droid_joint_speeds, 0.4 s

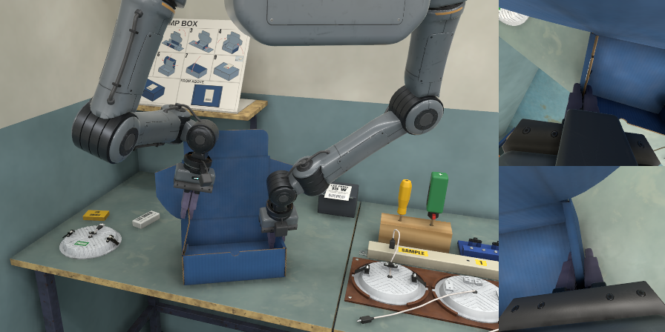R joints 16 12 -93 72 9 -61 -94, 260 -1 37, 34 -3 -94, -2 -100 3, 14. L joints -11 25 -24 104 -77 -83 104, 245 237 156, 1 22 -98, -2 -97 -22, 6. Torso joints 717. Base. Camera -809 268 687, 92 -17 -36, -17 -98 1

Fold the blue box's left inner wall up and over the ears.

[0.00, -0.01, 0.00, -0.01, 0.00, 0.01, 0.00, 0.91, -0.03, 0.03, 0.01, -0.02, 0.18, -0.07, -0.17, 1.00, 0.002, 0.000, 0.000, 0.000]
